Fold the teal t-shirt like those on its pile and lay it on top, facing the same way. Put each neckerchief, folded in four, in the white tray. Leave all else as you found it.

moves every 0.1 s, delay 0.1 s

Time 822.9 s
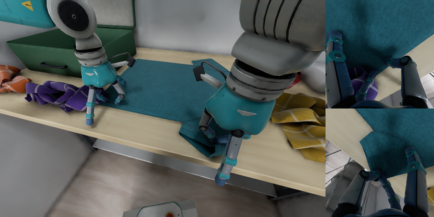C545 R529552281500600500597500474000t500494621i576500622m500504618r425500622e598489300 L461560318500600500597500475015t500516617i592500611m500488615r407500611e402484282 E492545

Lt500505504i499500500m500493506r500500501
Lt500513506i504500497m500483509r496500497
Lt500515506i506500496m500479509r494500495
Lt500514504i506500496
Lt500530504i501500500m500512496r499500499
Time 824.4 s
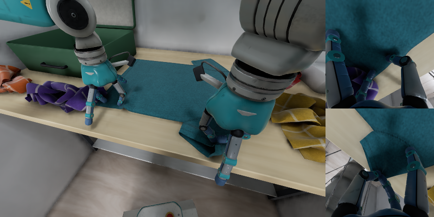C545 R529552281500600500597500474000t500494621i576500622m500504618r425500622e598489300 L462559318500600500597500475038t500527624i596500609m500475623r404500609e402484282 E492545

hold
Lm500497500
Lt500502501
L500500499t500503501i501500499m500497501
L500502499
L500503499t500497501m500503501
hold
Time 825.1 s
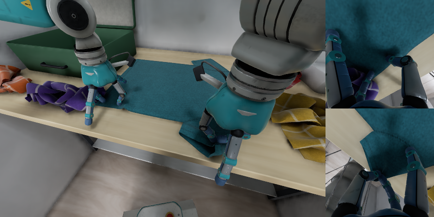C545 R529552281500600500597500474000t500494621i576500622m500504618r425500622e598489300 L461559319500600500597500475040t500526622i596500608m500472623r404500608e402484282 E492545

Lt500496501m500504501
Lt500495500m500505500
Lt500495500m500505500
Lt500495500m500505500
Lt500496500m500504500
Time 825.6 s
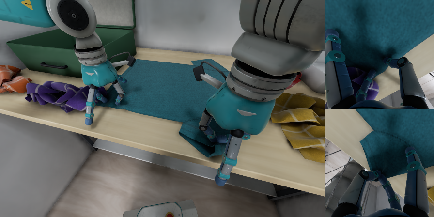C545 R529552281500600500597500474000t500494621i576500622m500504618r425500622e598489300 L461559319500600500597500475028t500520623i597500608m500478623r404500608e402484282 E492545

Lt500496500m500504500
Lt500496500m500504500
Lt500496501
Lt500496501m500503501
Lt500496501m500503501
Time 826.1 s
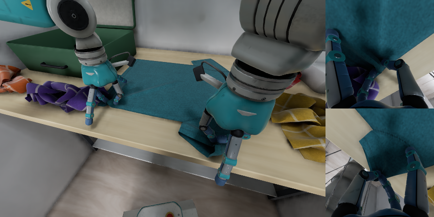C545 R529552281500600500597500474000t500494621i576500622m500504618r425500622e598489300 L462559319501600500597499475016t500513623i597500608m500483622r404500608e402484282 E492545

Lt500496500m500504500
Lt500495500m500505500
Lt500495500m500505500
Lt500501500
Lm500505500
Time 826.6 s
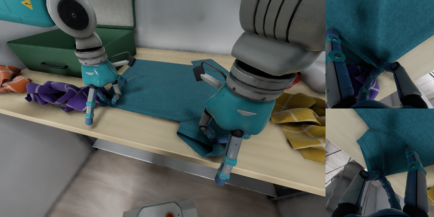C545 R529552281500600500597500474000t500494621i576500622m500504618r425500622e598489300 L462559319501600500597499475005t500507623i597500608m500488623r404500608e402484282 E492545

Lm500505500
Lt500496498i499500501m500505497
Lt500485491i496500503m500519487r503500503
Lt500476483i495500504m500530474r505500504
Lt500474480i495500504m500533470r505500504
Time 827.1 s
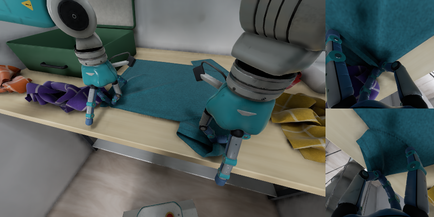C545 R529552281500600500597500474000t500494621i576500622m500504618r425500622e598489300 L462559319500600500597500475001t500507622i594500610m500493621r405500609e402484282 E492545

Li495500504m500532470r505500504
Li495500504r505500504
Li494500504r505500504
Li494500504r506500504
Li494500504r506500504
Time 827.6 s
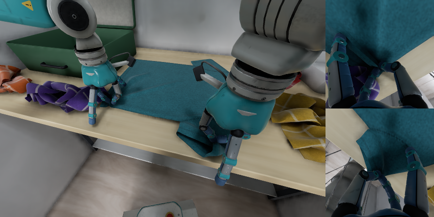C545 R529552281500600500597500474000t500494621i576500622m500504618r425500622e598489300 L462559319501600500597499475000t500506622i587500615m500493621r413500616e402484282 E492545

Li494500503m500532471r505500503
Li494500503r504500503
Li494500503
Li495500502r501500501
Li496500502r498500498
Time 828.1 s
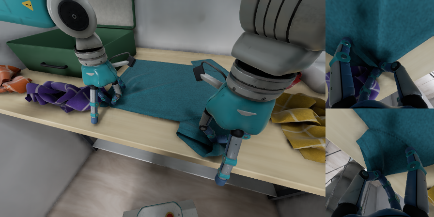C545 R529552281500600500597500474000t500494621i576500622m500504618r425500622e598489300 L462559319501600500597500475000t500506622i579500620m500493621r418500620e402484282 E492545

hold
hold
hold
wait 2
R500495500 L499500499
R500490501 L500497499
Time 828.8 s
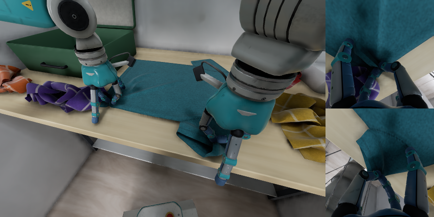C545 R529552281500600500597500474000t500494621i576500622m500504618r425500622e598489300 L462559319501600500597500475000t500506622i576500621m500493621r420500620e402484282 E492545

R501485502 L500493500
R501483503 L501489502
R502481505 L501487503
R503481507 L501487504
R503481511 L502488505
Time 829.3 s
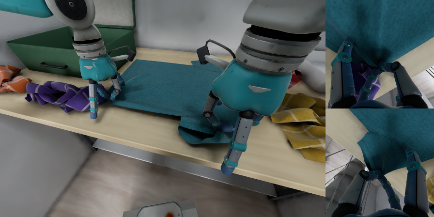C545 R529544283500600500597500474000t500494621i576500622m500504618r425500622e599484301 L462555320500600500597500475000t500506622i576500622m500493621r420500620e402482283 E492545

R504482514 L502489506
R504484516 L502490506
R504486516 L502491507
R504487517 L502491508
R505489518 L503492508
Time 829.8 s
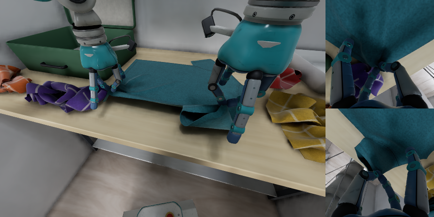C545 R531536291500600500597500474000t500494621i576500622m500504618r425500622e603476301 L463550323500600500597500475000t500506622i576500622m500493621r420500620e404479284 E492545

R506490519 L503493508
R506490520 L503493508
R505492520 L502493508
R505494520 L502494508
R506495520 L502495508
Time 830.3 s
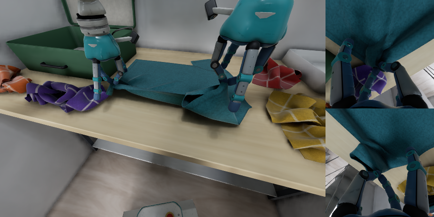C545 R534531303500600500597500474000t500494621i576500622m500504618r425500622e606472300 L464547328500600500597500475000t500506622i576500622m500493621r420500620e407478285 E492545

R506496520 L503495509
R506496520 L503495509
R506497520 L503496509
R505498520 L502497509
R505499520 L502498509
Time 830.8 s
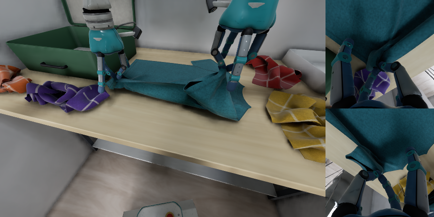C545 R538530314500600500597500474000t500494621i576500622m500504618r425500622e608470299 L466546334500600500597500475000t500506622i576500622m500493621r420500620e412477287 E492545

R505500520 L502499508
R506501521 L503499508
R506502520 L503498509
R505503520 L503498509
R505504520 L502499508
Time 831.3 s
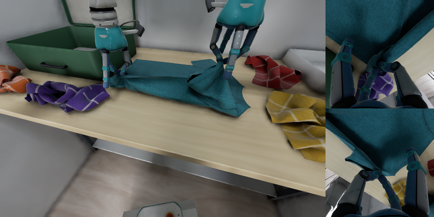C545 R541531326500600500597500474000t500494621i576500622m500504618r425500622e608470299 L467546339500600500597500475000t500506622i576500622m500493621r420500620e417477288 E492545

R506505519 L502500508
R506506519 L502500508
R505507519 L503501508
R505508518 L502502508
R505509517 L502503508
